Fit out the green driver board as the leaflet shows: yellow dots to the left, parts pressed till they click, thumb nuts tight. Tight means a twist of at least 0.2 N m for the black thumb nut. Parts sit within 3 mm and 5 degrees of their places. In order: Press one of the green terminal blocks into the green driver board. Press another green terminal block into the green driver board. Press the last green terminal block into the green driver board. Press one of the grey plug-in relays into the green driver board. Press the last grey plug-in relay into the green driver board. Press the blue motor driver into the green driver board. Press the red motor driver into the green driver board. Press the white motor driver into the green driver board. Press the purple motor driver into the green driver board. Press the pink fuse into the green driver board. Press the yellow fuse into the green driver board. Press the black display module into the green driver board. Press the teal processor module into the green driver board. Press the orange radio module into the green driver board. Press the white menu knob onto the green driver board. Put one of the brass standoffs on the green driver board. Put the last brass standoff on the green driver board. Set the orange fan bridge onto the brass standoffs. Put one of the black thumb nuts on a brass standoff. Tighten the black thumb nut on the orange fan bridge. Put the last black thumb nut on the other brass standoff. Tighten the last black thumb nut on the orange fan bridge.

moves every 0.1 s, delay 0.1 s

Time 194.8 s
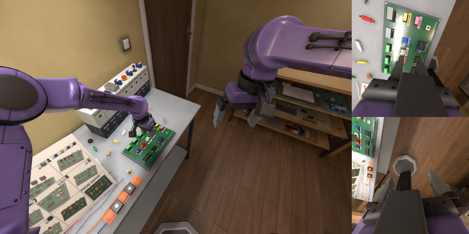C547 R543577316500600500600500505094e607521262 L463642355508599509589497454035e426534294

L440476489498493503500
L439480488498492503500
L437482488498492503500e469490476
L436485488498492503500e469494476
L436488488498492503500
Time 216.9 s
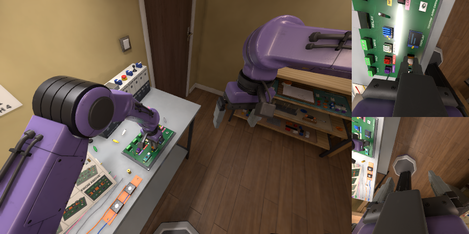C547 R543577316500600500600500505094e607521262 L471658346500600500586500449014e459538294

hold
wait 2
L499500499498500497500
L499500499496500493500
L498500498495500491500
L498500499495500491500
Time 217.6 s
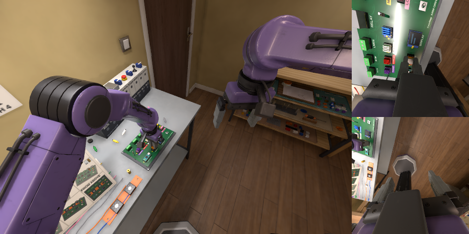C547 R543577316500600500600500505094e606521262 L471658346503600498586496449014e455539295

L499500499496500494500
hold
L501499499
hold
hold
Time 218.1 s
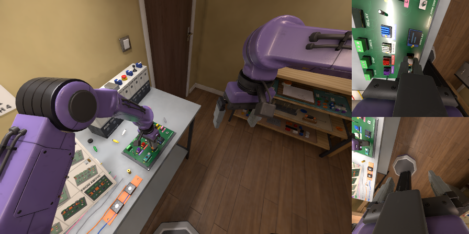C547 R543577316500600500600500505094e607521262 L471658345511599493585486449014e449540297

hold
hold
hold
hold
hold
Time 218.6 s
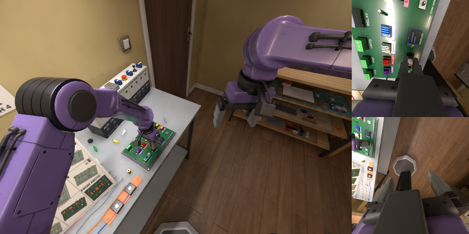C547 R543577316500600500600500505094e607521262 L471658345511599493585486449014e449540297

hold
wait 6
L500501499
L500502499
L500503499
L500503500
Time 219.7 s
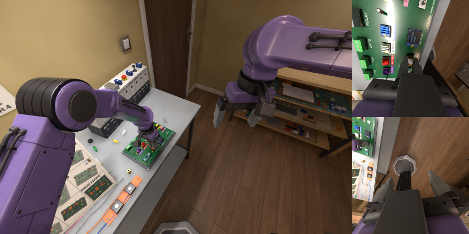C547 R543577316500600500600500505094e607521262 L471659345511599493585486449014e449540297

L500504500
L500505500
L500507500
L500508500
L500509500
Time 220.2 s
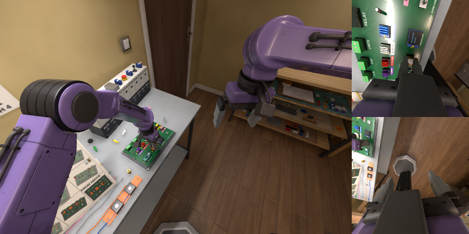C546 R543577316500600500600500505094e607521262 L471660346511599493585487449014e449541298

L500509499
hold
hold
L500503499
L500501499
L500499499
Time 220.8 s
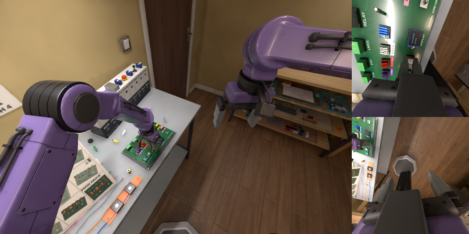C546 R543577316500600500600500505094e607521262 L471661346511599493585487449014e449542299

hold
hold
hold
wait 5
L500499499500500500514
L500499499500500500510
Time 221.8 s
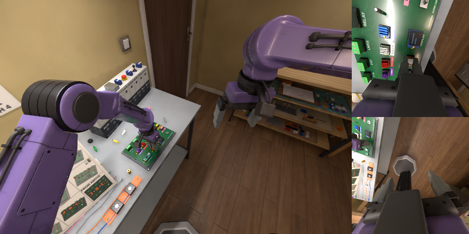C547 R543577316500600500600500505094e607521262 L471661345511599493585487449014e449541298

hold
hold
L499496500
L498489500
L493476498500500501500
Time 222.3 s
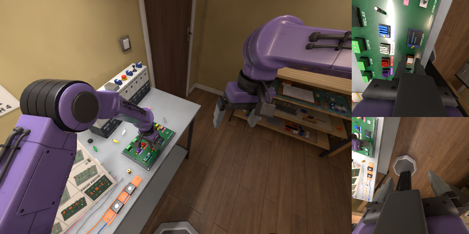C547 R543577316500600500600500505094e607521262 L471660345511599493585487449024e449541298

L484463493501500502500
L476452490502500502500
L470447487502500502500
L467445487501500503500
L466445486501500503500
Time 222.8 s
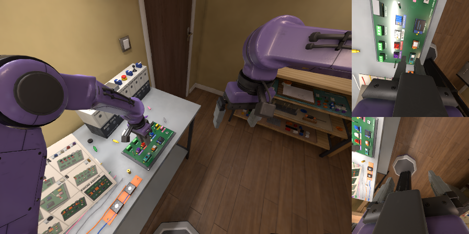C547 R543577316500600500600500505094e607521262 L462641342509600496586490449024e445527289

L466446486501501503500
L466446486501501503500
L465446486501500503500
L464446486501500503500e491477459
L465447486501500503500e492480460
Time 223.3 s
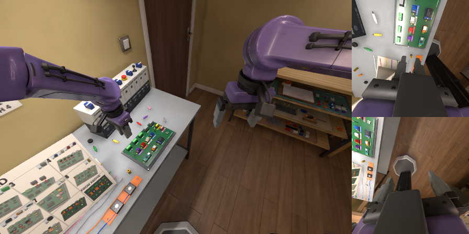C547 R543577316500600500600500505094e607521262 L446615335504600499586496449024e437511271

L466449487500500503500
L471457489500500503500
L478469492
L487481495
hold
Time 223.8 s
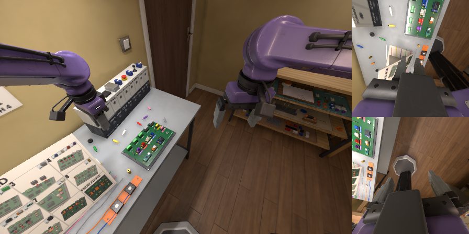C547 R543577316500600500600500505094e607521262 L433596330501600500586499448024e433504255

L498497499500500501500
L500500500
hold
hold
B500500503
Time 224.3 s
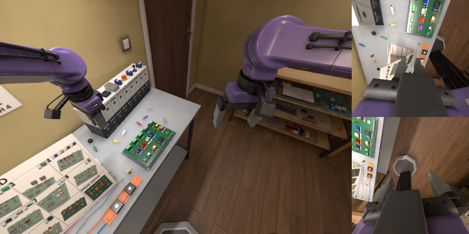C547 R543577316500600500600500505094e607521262 L432594330500600500586500448024e433503254

B500500511
B500500523
B500500535
R498500500 L498500499e489501499 B500500546
Le485501499 B500500556
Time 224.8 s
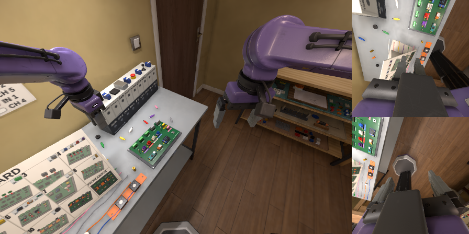C547 R542577316500600500600500505094e607521260 L432594330500600500586500448024e434503255

L498500499 B500500564
R498499500 L498500499500499500500e491501500 B500500571
Le492501500 B500500576
B500500579
B500500579
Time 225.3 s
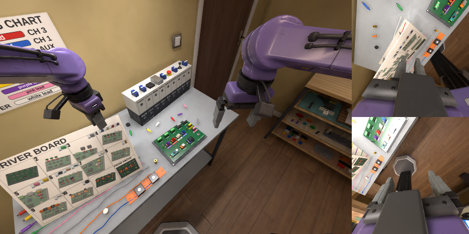C547 R542577316500600500600500505094e608521259 L432594329500600500586500449024e429504255

B500500579
B500500576
L500500500 B500500571
B500500564
B500500556
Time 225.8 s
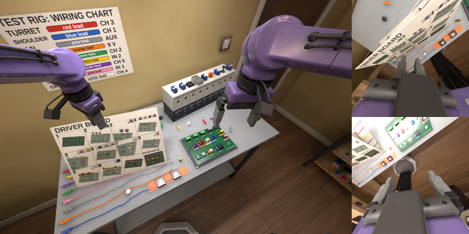C547 R542577316500600500600500505094e608521259 L432594330500600500586500449024e429504255

Le504500500 B500500546
B500500536
Le509499500 B500500524
R502500500 L502499500 B500500512
R502500499 L503500501500501500500e517499501
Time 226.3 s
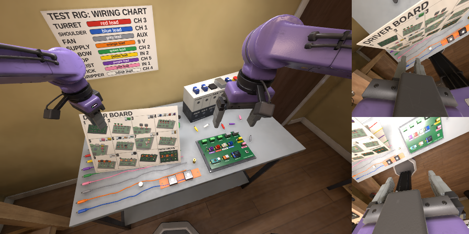C547 R542577316500600500600500505094e607521262 L432594330500600500586500449024e430504254

hold
L501500500
hold
R499500500
hold
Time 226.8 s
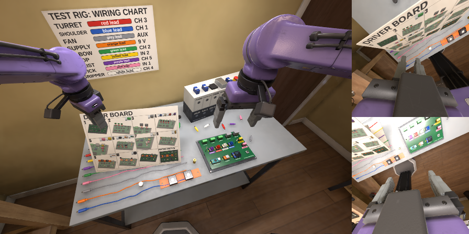C547 R542577316500600500600500505094e607521262 L432594330500600500586500448024e433503254

hold
hold
R496504499500497500460
R490509498500494500460e501506511
R481517496500486500460e500510520
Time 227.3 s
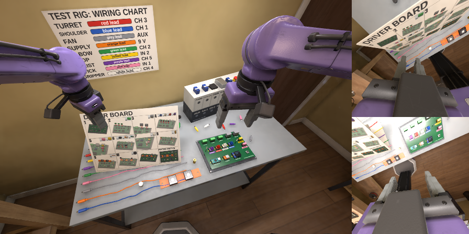C547 R542577316500600500600500507061e606521262 L432594330500600500586500448024e433503254

R474524495500479500500e496511525
R467531494500471500500e490508529
R463536493500465500500e484508533
R459538492500462501500e478506533
R458539492500461501500
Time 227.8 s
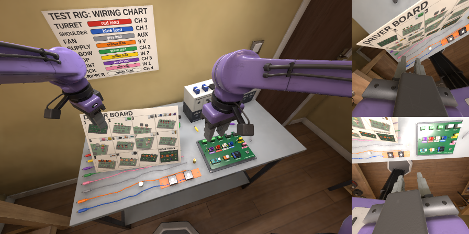C547 R528590313501600500589499546036e603525274 L432594330500600500586500448024e433503254

R458539492500461501500
R458539492500461501500
R458540492500461501500e468520538
R458540492500461501500e466524537
R458540492500461501500e464527534
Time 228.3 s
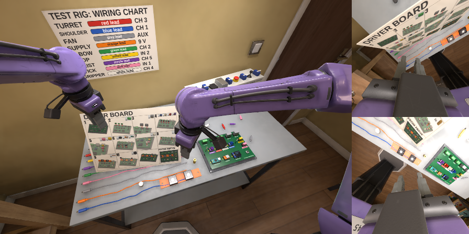C547 R509609310501600500545500589036e589530291 L432594330500600500586500448024e433503254

R458540492500461501500e462529531
R458540492500461501500e461532528
R459540492501461501500e460534524
R459540492501461501500e460537520
R459540492501461501500e459538516
